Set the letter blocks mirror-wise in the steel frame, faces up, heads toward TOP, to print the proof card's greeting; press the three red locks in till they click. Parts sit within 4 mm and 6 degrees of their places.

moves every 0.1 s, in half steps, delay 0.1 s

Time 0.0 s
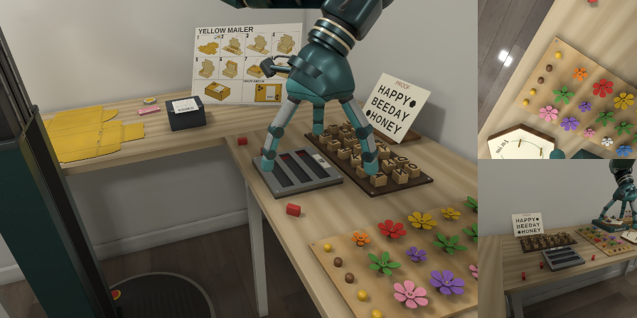C529 R524563367500600500595500530148t500416653i573542653m427542653e483494403

hold
R510498503498504496500t500506500i495497500m505497500
R525496509497510490500t500512500i490494500m510494500
R544492517492520481500t500511500i490494500m510494500
R561490526489530474500t500509500i491495500m509495500
R573488533485538470500t500506500i491495500m509495500
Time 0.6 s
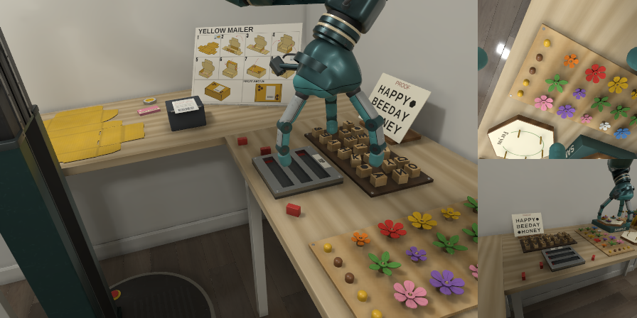C529 R532561370511599494598490518126t500428653i562536653m438536653e484495405

R582484538482546468500t500505500i491495500m509495500
R578486542482552466500t500505500i491495500m509495500
R567486544486558466500t500507500i491495500m509495500
R551490544492560469500t500508500i491495500m509495500
R541490543497562471500t500508500i490494500m510494500
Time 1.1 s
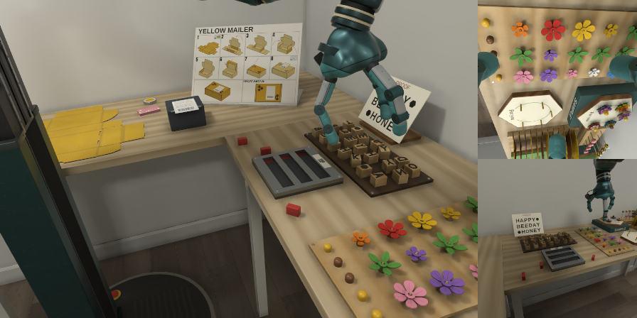C529 R551558380530591471590462476099t500439653i548528653m452528653e487498414

R529494546503562472500t500508500i490494500m510494500
R522496549509562473500t500508500i490494500m510494500
R510502552513562473500t500508500i490494500m510494500
R503504557516562472500t500508500i489494500m511494500
R488510567518560472500t500511500i489494500m511494500
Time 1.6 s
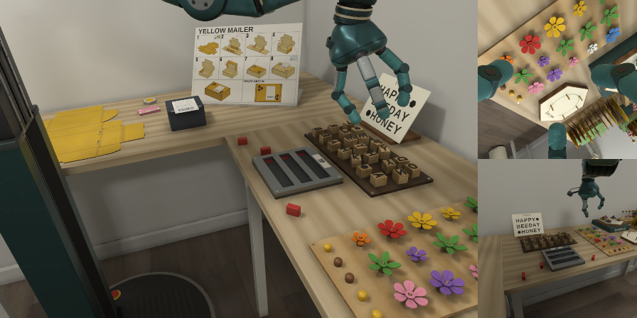C529 R556557392532586460553449432068t500451653i533519653m467519653e484510421

R473512577519558472500t500512500i494496500m506496500
R453516587519552476500t500513500i495497500m505497500
R438520593517548480500t500513500i496498500m504498500
R428520594514540484500t500504499i494496498m506496498
R422520593511532489500t500511496i484491493m516491493
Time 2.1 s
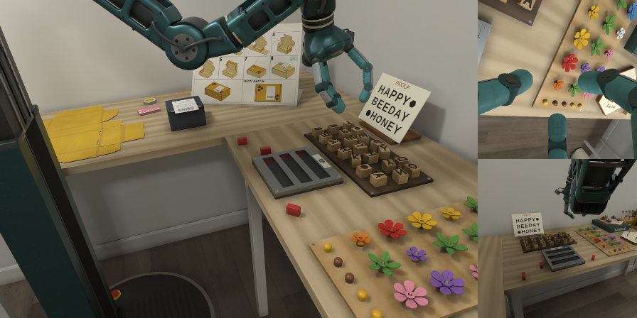C529 R544561415531586459507455411041t500469653i524514653m476514653e469534432

R418520591511528493500t500503499i498499499m502499499
R415520586509524495500t500509498i493496497m507496497
R412520582509522495500t500499502i508505503m492505503
R410520582509520493500
R408520581507518495500i507504503m493504503
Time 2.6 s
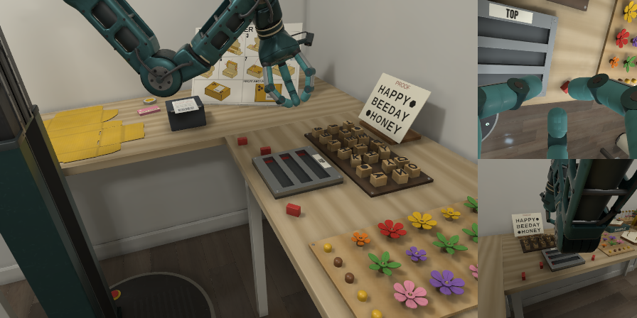C529 R521567437528587460486463408033t500474652i521512651m479512651e449549442

R408518579506514497500
R406518577506512497500t500499500
R406520575504512498500
R404522575504508498500
R404520575504506500500
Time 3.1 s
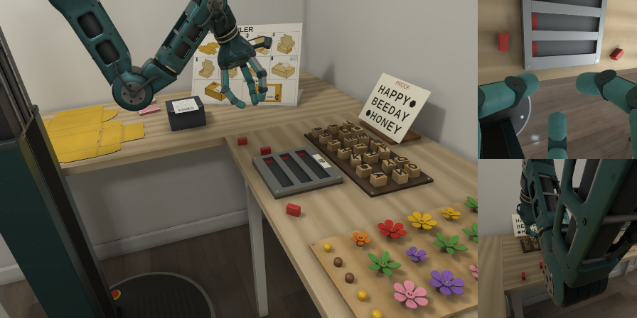C529 R497572457526588461475467409039t500472652i524514653m476514653e428556447

R403520573504504498500
R401520573504500498500
R399522570506498499500
R401520571508496497500
R408520563510496497500
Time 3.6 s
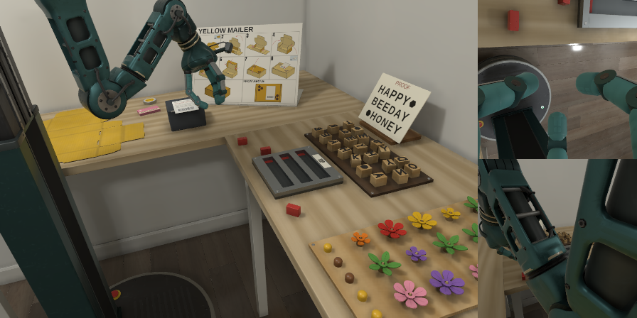C529 R472577476528589465474472408039t500472652i524514653m476514653e412558443

R419518555512494499500
R436514543510494499500
R452510532508496499500
R471506521506498501500
hold
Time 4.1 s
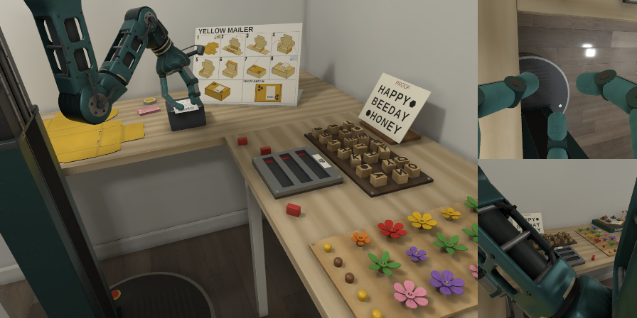C529 R456580486531591473477479405039t500472652i524514653m476514653e407558436

R498500502
hold
hold
B498500505
B492500517
B483500534
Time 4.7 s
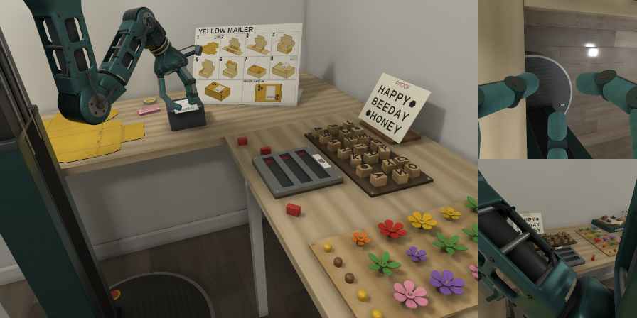C529 R455580487531591473479479404039t500472652i524514653m476514653e406558436

R496498501 B475499550
R492498501500498498500 B470498563
B466498571
B464498572
B465498570
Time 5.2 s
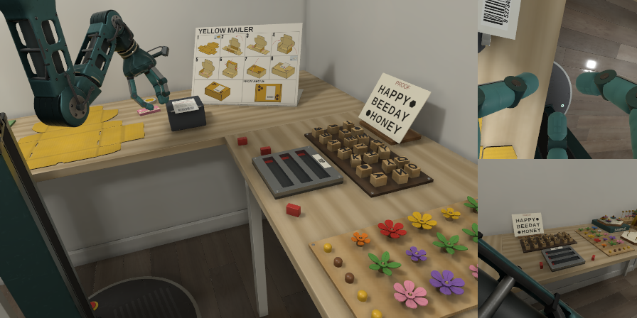C529 R427580494536591481500479402039t500472652i524514653m476514653e391558433

B468498565
B473498554
B480499540
B489499522
R506500501 B495500504
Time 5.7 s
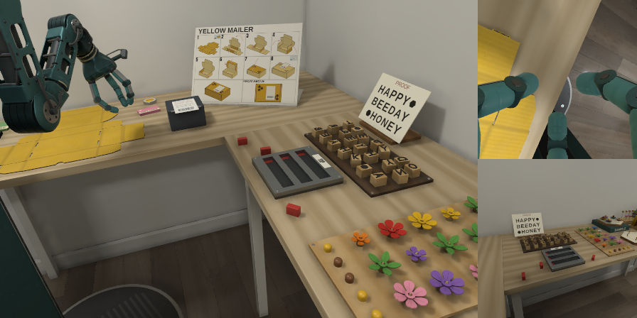C529 R404580494539591488518480404039t500472652i524514653m476514653e380558429

B495500486
B490500468
R501500498 B484500451
R497498494500502500500 B479501438
B475501430
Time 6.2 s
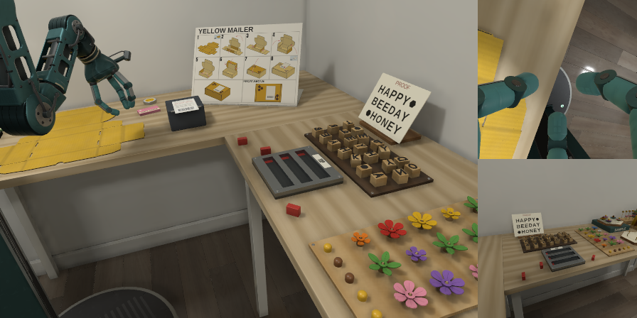C529 R410580486537591483506479402039t500472652i524514653m476514653e376558423

B474501427
B475501429
B478501434
B482501446
B487501461
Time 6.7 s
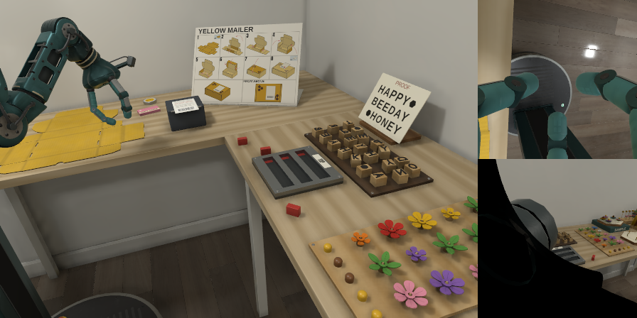C529 R413580466532591475482479404039t500472652i524514653m476514653e367558414

B493500479
R502502502 B501500491
R501502504 B512500489
B525500476
B538499461
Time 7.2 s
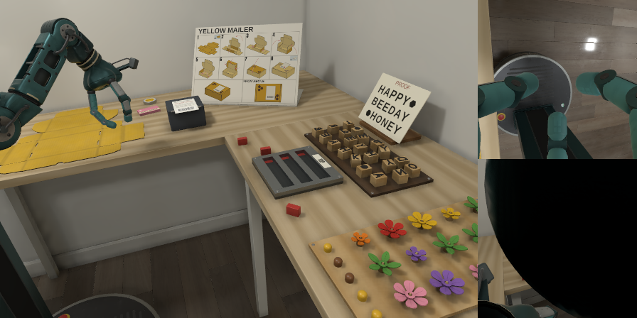C529 R418580463530591472475480405039t500472652i524514653m476514653e369558414

R510502501 B549498449
B557497440
R506502498 B563496435
B567496430
B568496430
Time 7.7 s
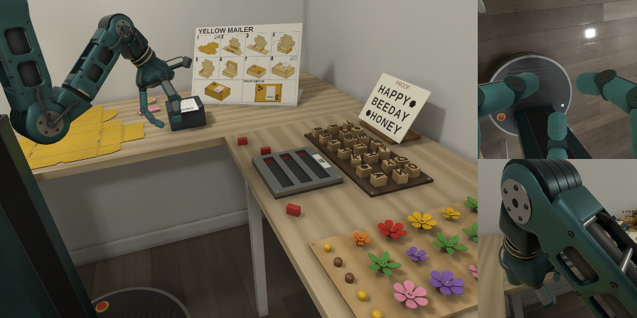C529 R458580453523591466456479413039t500472652i524514653m476514653e398558416

B566496431
B562496435
B556497442
R498498499 B547498452
B536498463
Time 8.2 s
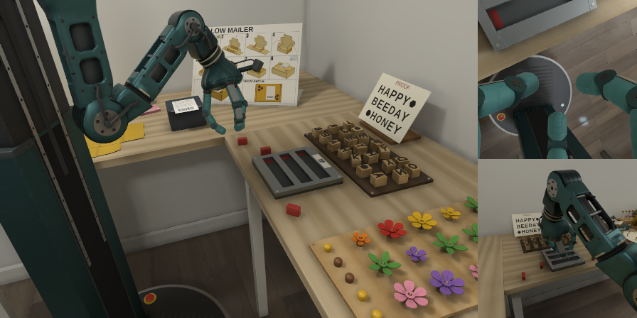C529 R495580434515591462438479424039t500472652i524514653m476514653e428558411

B523499475
B510499490
R493498503
hold
hold
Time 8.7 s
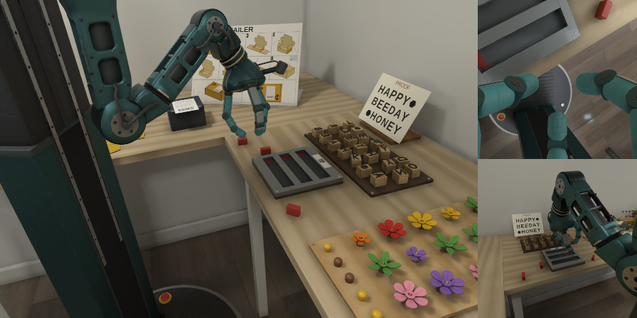C529 R500580430514591462435479427039t500472652i524514653m476514653e433558410

hold
hold
hold
hold
hold
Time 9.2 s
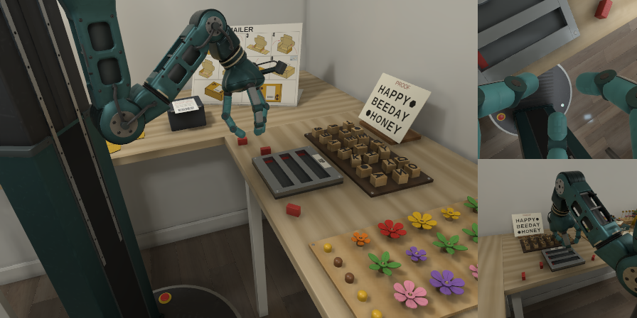C529 R501580430514591462435479427039t500472652i524514653m476514653e433558410

hold
hold
B500500500 E507500
E529500
E562500
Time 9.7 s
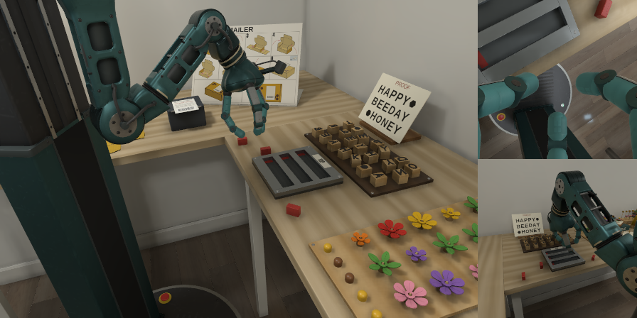C529 R501580430514591462434479427039t500472652i524514653m476514653e433558410

E593500
E610500
E606500
E582500
hold
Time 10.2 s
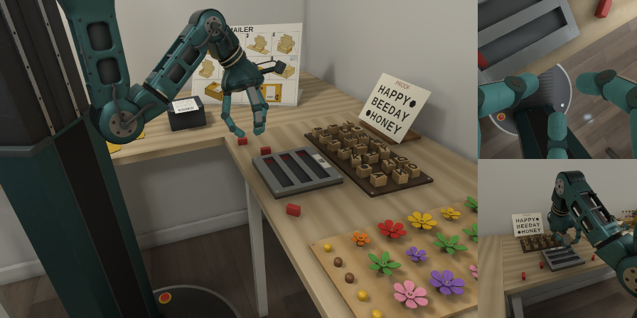C529 R501580430514591462434479427039t500472652i524514653m476514653e433558410

hold
hold
hold
hold
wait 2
R514500503
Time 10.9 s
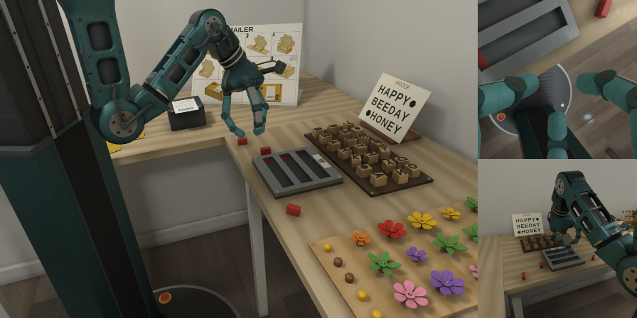C529 R501580430514591462434479427039t500472652i524514653m476514653e433558410

R527500508
R544500512
R558500517
R575500521
R587500523
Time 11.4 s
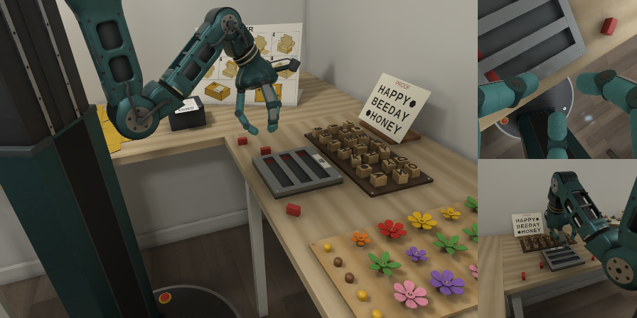C529 R513580433514591461435479427039t500472652i524514653m476514653e444558416

R595500525
R594500527
R594498527
R594498527
R595498525
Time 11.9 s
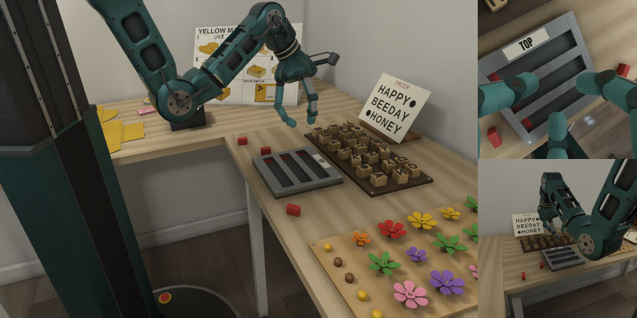C529 R537580440513591461434479428039t500472652i524514653m476514653e464553425

R592502527
R589516526
R579532522
R554548514
R529554508
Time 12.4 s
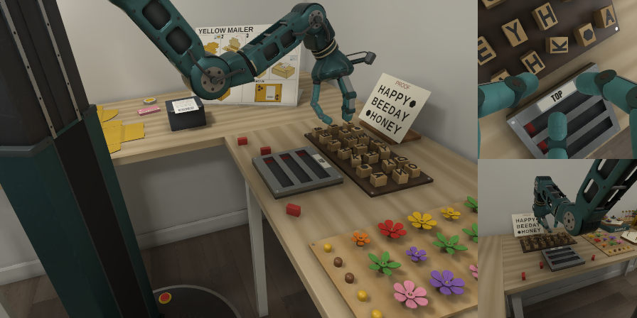C529 R558586446513591461434478428039t500472652i524514653m476514653e480545430

R509550504
R502536500
R500522500
hold
hold
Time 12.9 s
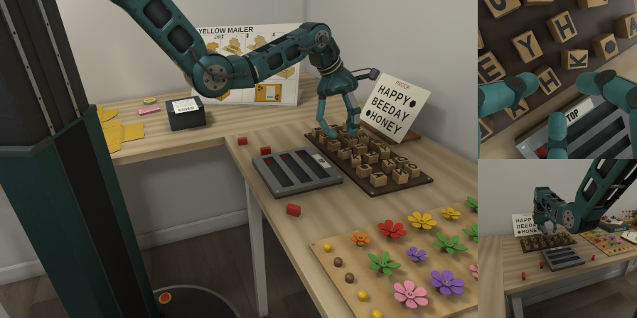C529 R559594446514591461434479427039t500472652i524514653m476514653e479546430

hold
R500512492
R502526484
R502534480
R504534480
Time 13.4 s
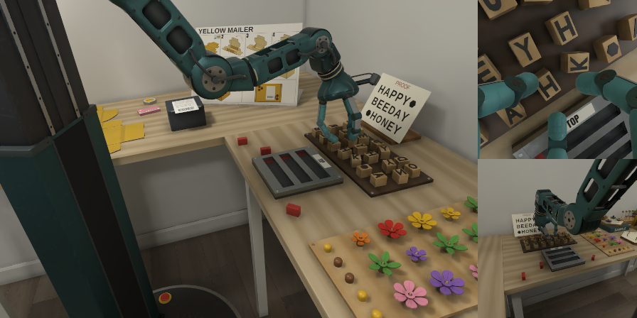C529 R560598444514591462434479427039t500472652i524514653m476514653e479546429

R503530486
R502524492
R501516496
R500512498t500503500i497499500m503499500
R500506500t500505500i496497500m504497500
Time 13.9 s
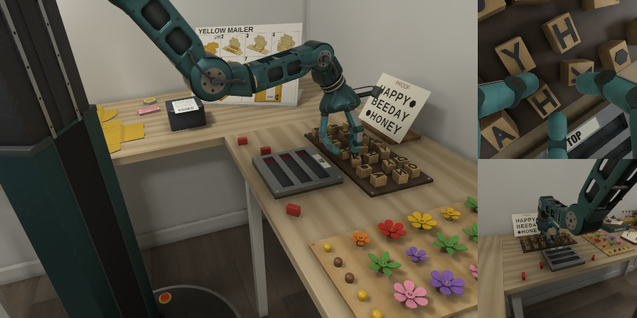C529 R560604442514591462435479427038t500473652i524514653m476514653e479546428

R500504500
Rt500503499i495497498m505497498
Rt500503498i495497497m506497497
Rt500505498i495497498m507496497
Rm506497498
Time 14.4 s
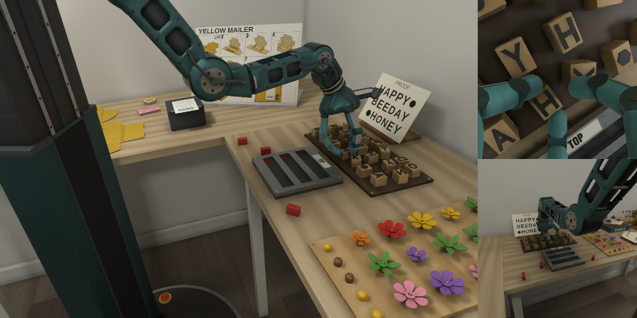C529 R560604442514591462434479427028t500476652i516510650m480512652e479546428

hold
hold
R500490500
R500480500
R497468495501502496500
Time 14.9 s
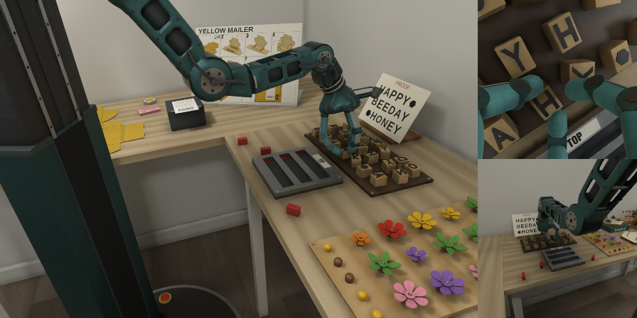C529 R560603442514591462434479427026t500477652i515509650m480512652e479546428

R490462490501504494500
R472468469503506495500
R454482449504506493500
R439496431502506492500
R436500428502506492500
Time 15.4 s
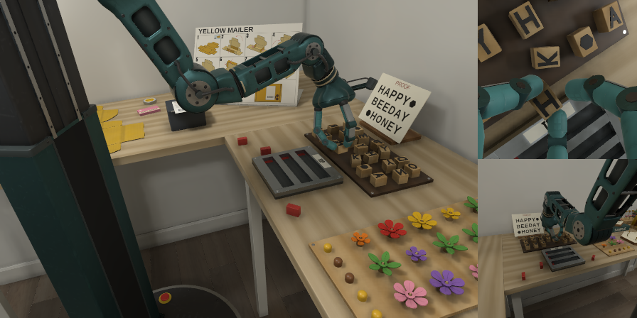C529 R552597432518591463430485430026t500477652i515509650m480512652e467553422

R442500436502506492500
R452500446502506492500
R466502460502506492500
R476502470501504494500
R487502485
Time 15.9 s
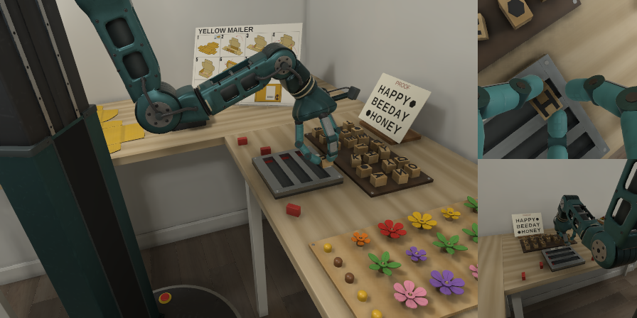C529 R541597420522591464426492433026t500477652i515509650m480512652e451557415

R495500495
hold
hold
R502508500
R500516500
R500520498498502500500
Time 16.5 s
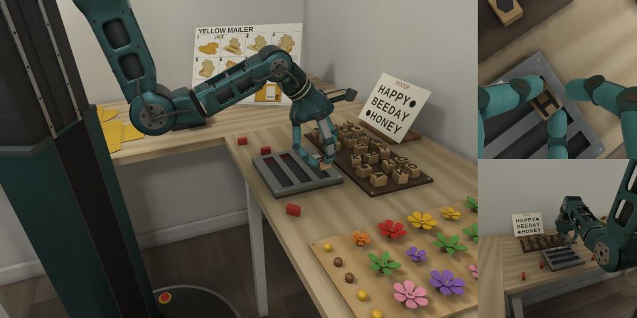C529 R540598419523591464426492433026t500477652i515509650m480512652e450557415

R500520498
R500518500500500500500
R500514500
R498508500
R494504499
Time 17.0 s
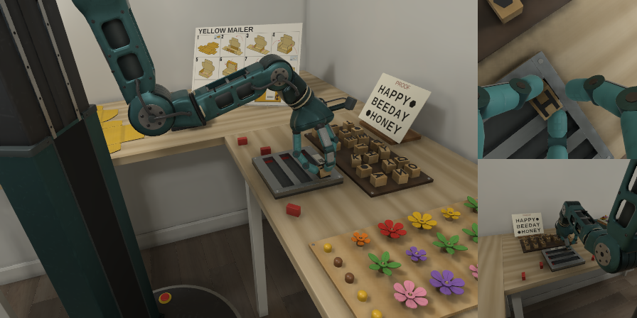C529 R540602419522590464426492433026t500477652i515509650m480512652e450557415

R496504499499500504500
R502506498498500510500
R509508498496500518500
R511510496493500523500t500503499m504497499
Rt500501500m501499500
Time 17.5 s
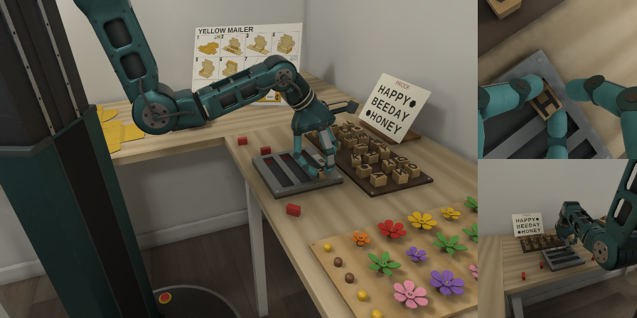C529 R540604418515591462427484434026t500476652i515509650m480512652e456556416

R503502497499500506500t500499500m499500500
Rt500499500i501501500
R499500496t500498500i502501500m499501500
Rt500498500i503502500m498501500
Rt500498499
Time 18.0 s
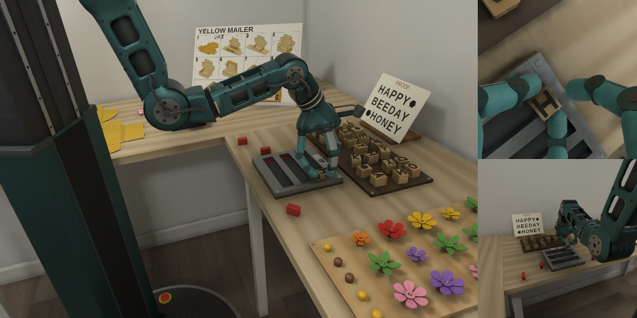C529 R541604417510591461428480434030t500474652i516509650m478513653e458556416

hold
Rt500498500
R500498500t500500501
R500494500
R500486500t500501500i501501500
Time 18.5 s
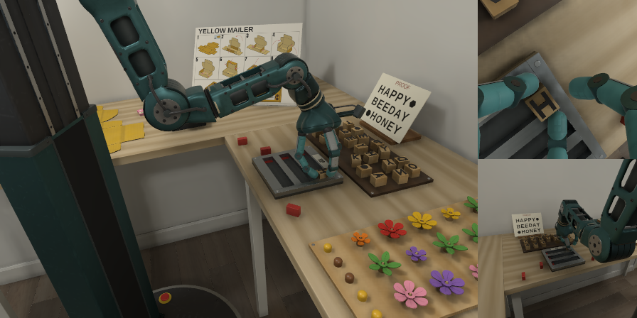C529 R541604417510591461428480434033t500473652i518510650m477513653e458556416

R504474499500502500500i504502501
R511464498i505503502
R537472492500504502500t500499500m499501500
R562484487i503502501
R584496482500504500500
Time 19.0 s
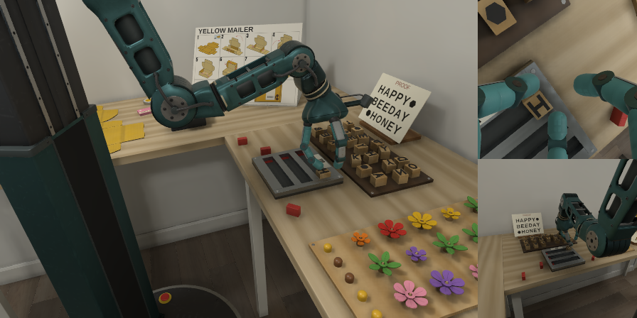C529 R547598416509591460427479435037t500473652i523513652m476514653e465554417

R590500481500504500500
R582502481500504500500
R569500485500504498500
R552500489
R537498492500502498500
